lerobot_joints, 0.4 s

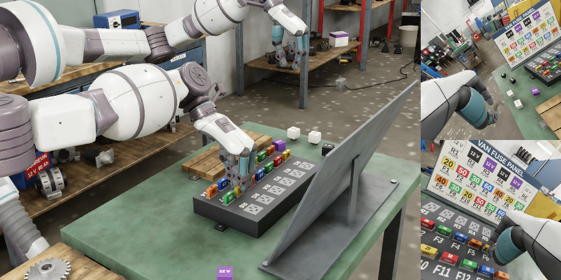R joints 120 3 -95 92 49 -92 102, 726 242 73, 7 1 -100, 98 -18 6, 0, tips 21 48 152, 25 69 154, 9 56 79. L joints 27 75 34 94 80 -83 -7, 601 722 221, 1 0 -100, -100 4 -1, 8, tips 21 -38 153, 24 -78 155, 9 -55 92. Torso joints 384. Base. Camera 1252 -545 620, -55 72 -42, 81 59 -5
{"right_j1.pos": 120.4, "right_j2.pos": 2.6, "right_j3.pos": -95.5, "right_j4.pos": 92.5, "right_j5.pos": 49.4, "right_j6.pos": -92.0, "right_j7.pos": 102.2, "right_grip.pos": 0, "right_thumb_x.pos": 20.7, "right_thumb_y.pos": 48.4, "right_thumb_z.pos": 151.7, "right_index_x.pos": 24.7, "right_index_y.pos": 69.4, "right_index_z.pos": 154.5, "right_middle_x.pos": 8.6, "right_middle_y.pos": 55.7, "right_middle_z.pos": 78.9, "left_j1.pos": 27.1, "left_j2.pos": 75.0, "left_j3.pos": 33.7, "left_j4.pos": 93.7, "left_j5.pos": 79.8, "left_j6.pos": -82.6, "left_j7.pos": -6.8, "left_grip.pos": 7, "left_thumb_x.pos": 21.0, "left_thumb_y.pos": -38.1, "left_thumb_z.pos": 153.0, "left_index_x.pos": 23.6, "left_index_y.pos": -78.0, "left_index_z.pos": 155.2, "left_middle_x.pos": 9.0, "left_middle_y.pos": -54.5, "left_middle_z.pos": 92.3, "t1.pos": 384.3, "forward.pos": 0.0, "left.pos": 0.0, "turn_left.pos": 0.0}

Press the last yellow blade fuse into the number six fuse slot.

{"right_j1.pos": 120.6, "right_j2.pos": 2.7, "right_j3.pos": -94.9, "right_j4.pos": 92.5, "right_j5.pos": 50.0, "right_j6.pos": -92.5, "right_j7.pos": 101.5, "right_grip.pos": 0, "right_thumb_x.pos": 28.1, "right_thumb_y.pos": 90.3, "right_thumb_z.pos": 129.7, "right_index_x.pos": 34.1, "right_index_y.pos": 26.4, "right_index_z.pos": 129.0, "right_middle_x.pos": 8.6, "right_middle_y.pos": 55.7, "right_middle_z.pos": 79.3, "left_j1.pos": 27.1, "left_j2.pos": 75.1, "left_j3.pos": 33.8, "left_j4.pos": 93.7, "left_j5.pos": 79.8, "left_j6.pos": -82.7, "left_j7.pos": -6.8, "left_grip.pos": 6, "left_thumb_x.pos": 21.1, "left_thumb_y.pos": -38.3, "left_thumb_z.pos": 152.3, "left_index_x.pos": 23.3, "left_index_y.pos": -77.9, "left_index_z.pos": 155.1, "left_middle_x.pos": 9.0, "left_middle_y.pos": -54.3, "left_middle_z.pos": 91.6, "t1.pos": 383.7, "forward.pos": 0.1, "left.pos": 0.0, "turn_left.pos": 0.0}
